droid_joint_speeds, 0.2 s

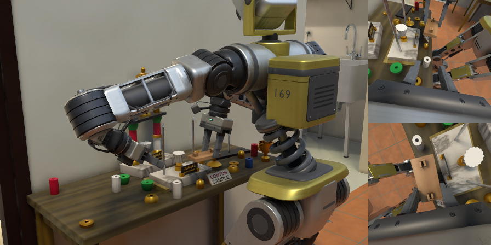R joints 45 27 -71 130 54 -97 7, 273 -16 120, 3 24 -97, 99 -14 0, 49. L joints 20 80 -48 116 128 -55 -92, 289 200 134, -11 -81 -57, -99 13 0, 44. Torso joints 367. Base. Camera -617 893 532, 72 -65 -24, -67 -74 -1

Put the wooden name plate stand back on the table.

[-0.05, 0.83, 0.33, 0.18, 0.35, 0.30, -0.54, 0.65, 0.00, 0.00, 0.00, 0.00, 0.00, 0.00, 0.00, 0.60, 0.000, 0.000, 0.000, 0.00]
